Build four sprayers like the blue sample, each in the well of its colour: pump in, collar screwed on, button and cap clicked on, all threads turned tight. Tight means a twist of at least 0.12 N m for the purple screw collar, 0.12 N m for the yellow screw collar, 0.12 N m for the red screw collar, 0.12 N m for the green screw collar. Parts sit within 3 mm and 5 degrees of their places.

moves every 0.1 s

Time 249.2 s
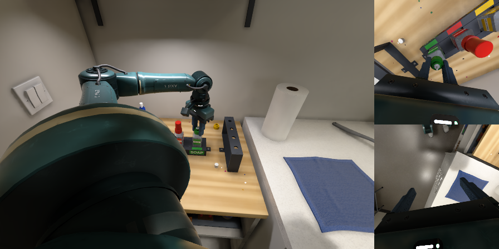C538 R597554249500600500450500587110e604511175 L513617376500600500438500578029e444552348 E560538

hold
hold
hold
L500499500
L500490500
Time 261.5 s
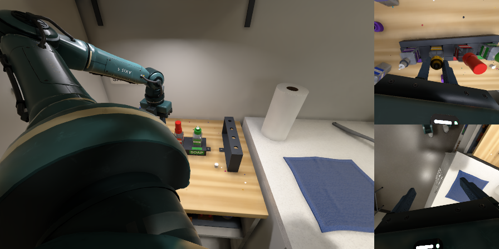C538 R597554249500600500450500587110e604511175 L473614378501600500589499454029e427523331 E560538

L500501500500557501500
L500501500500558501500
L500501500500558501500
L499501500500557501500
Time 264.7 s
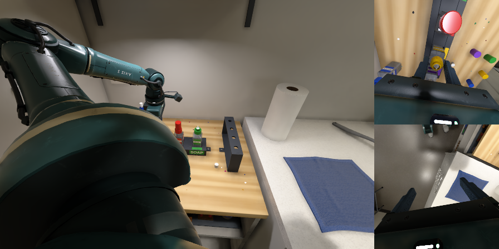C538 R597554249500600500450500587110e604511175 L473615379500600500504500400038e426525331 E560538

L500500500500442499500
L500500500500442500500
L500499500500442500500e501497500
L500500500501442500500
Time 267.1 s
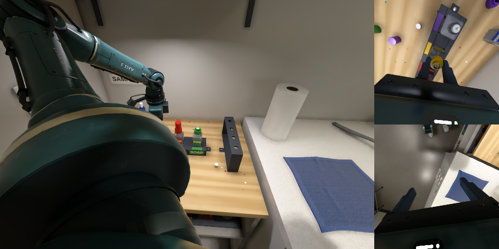C538 R597554249500600500450500587110e604511175 L473615378500600500495500600029e432516333 E560538

L500501500499545500500
L500501500499554500500
L500501500500558500500e493509499
L499501500500559501500
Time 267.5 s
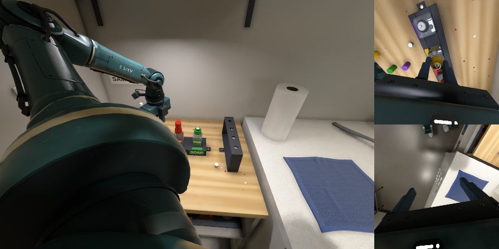C538 R597554249500600500450500587110e604511175 L474615378501600500568500573029e430519332 E560538

L499501500500559501500
L499501500500559501500
L499501500500560501500
L499501500499560501500
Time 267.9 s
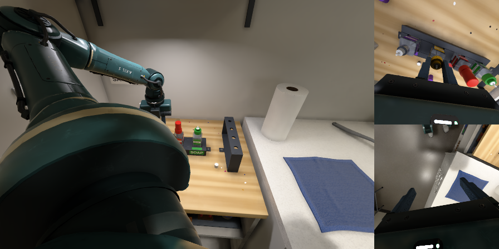C538 R597555249500600500450500587110e604511175 L473615378501600500600499506029e428521332 E560538

L499501500499559501500e496508500
L500501500500559501500
L500501500500559500500
L500501500500559500500
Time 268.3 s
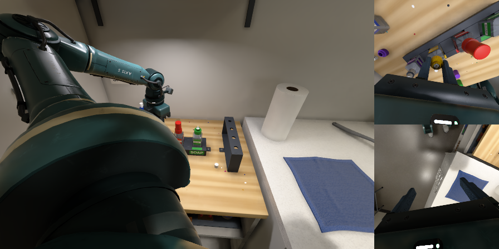C538 R597555249500600500450500587110e604511175 L473615378500600500561500421028e427524332 E560538

L500501500500560500500
L500501500500560500500e496507499
L500501500500559501500
L500501500500559501500
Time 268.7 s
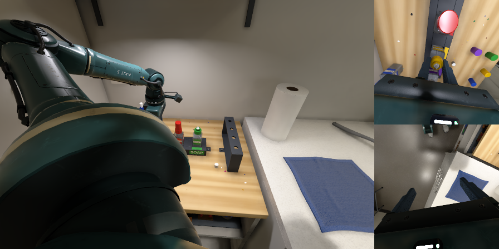C538 R597554249500600500450500587110e604511175 L474615379500600500478500402028e425526331 E560538

L500502500499559500500
L499502500499560500500
L499502499500560501500
L499502499500559501500
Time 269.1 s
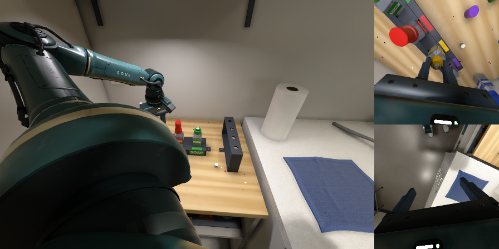C538 R597554249500600500450500587110e604511175 L473615379500600501411501455028e425526331 E560538

L499502499499559501500e498506500
L500502500499558501500
L499502500499552501500
L499502500499544501500
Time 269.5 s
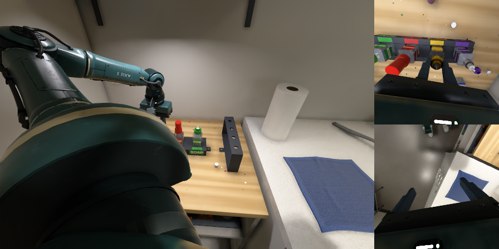C538 R597554249500600500450500587110e604511175 L474615379500600500405500532028e424528331 E560538

L499502499500531500500
L499501500500520500510
hold
L500502500500503501500
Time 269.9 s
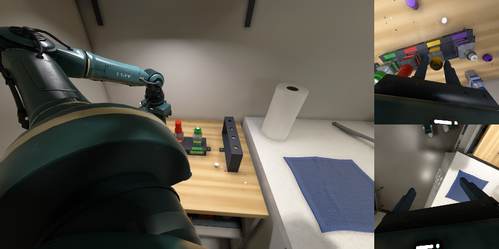C538 R597554249500600500450500587110e604511175 L473616378500600500417500555038e424528331 E560538

hold
L500499500500497500500
L500499500500479499500
L500500500500460499500e499502500
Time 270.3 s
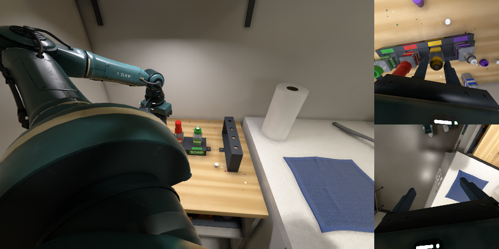C538 R597554249500600500450500587110e604511175 L473616378500600500407500537038e424528331 E560538

L500500500500449500500
L500500501500445500500
L500500500500443500500
L500500500500442500500
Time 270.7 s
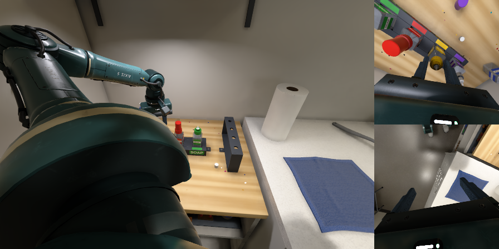C538 R597555249500600500450500587110e604511175 L473616379500600500405500469038e425528331 E560538

L500500500500441500500
L500500500501442500500
L500500500501442500500e500498499
L500500500501442499500
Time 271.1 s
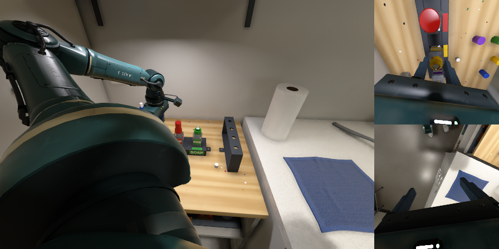C538 R597554249500600500450500587110e604511175 L473616378500600500472500404038e425526332 E560538

L500499500500442499500
L500499500500442500500
L500500500500442500500
L500501500500442500500e501498500
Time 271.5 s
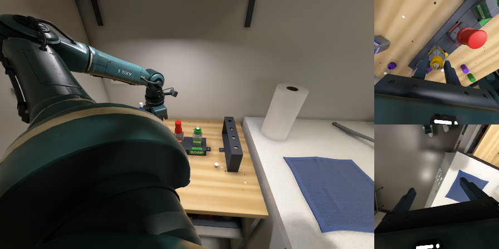C538 R597554249500600500450500587110e604511175 L473616378500600500554500416038e427524332 E560538

L500500500501442500500
L501500500501442500500
L500500500500442499500
L500500500500442499500e502497501
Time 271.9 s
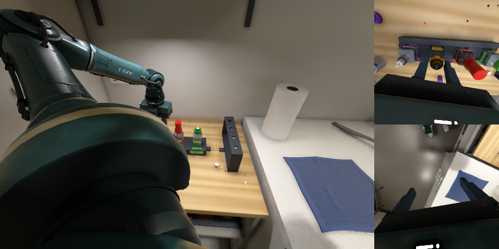C538 R597554249500600500450500587110e604511175 L473616378500600500597500475038e428522332 E560538

L500499501500442500500
L500500500500442500500
L500500500501442500500
L500500500500442500500
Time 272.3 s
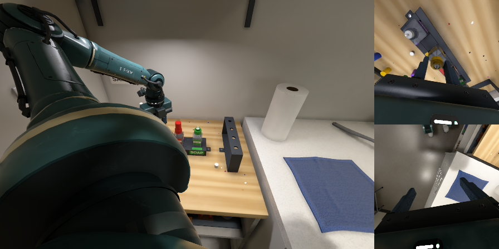C538 R597555249500600500450500587110e604511175 L473616378500600500576500565038e429520332 E560538

L500500500500442500500e503497501
L500500500500444500500
L500500500500450500500
L500500500500457500500
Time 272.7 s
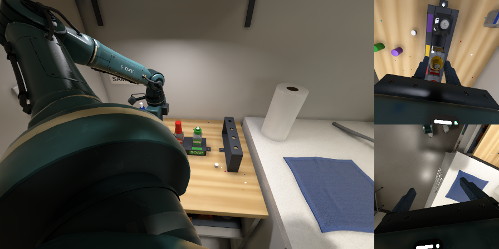C538 R597554249500600500450500587110e604511175 L473616378500600500508500600038e431518333 E560538

L500500500501469500500
L500500500501481500485
L500500500500491500500
hold
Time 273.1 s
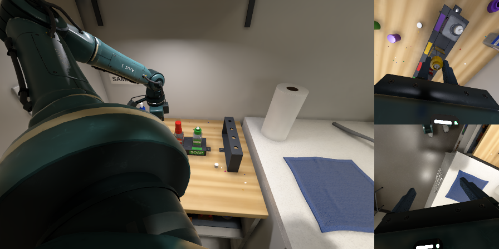C538 R597554249500600500450500587110e604511175 L473616378500600500483500599029e432517333 E560538

hold
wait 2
L500500500500514500500
L500500500500529500500
L500500500500543500500e494508499
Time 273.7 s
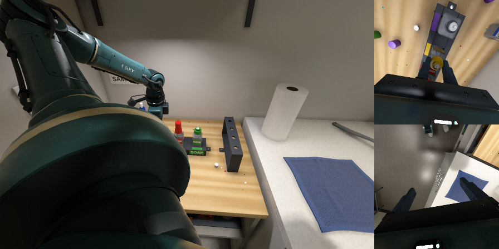C538 R597554249500600500450500587110e604511175 L473616378500600500504500600029e432517333 E560538

L500500500499552500500
L500500500499556500500
L500501499500557500500
L499501499500557500500
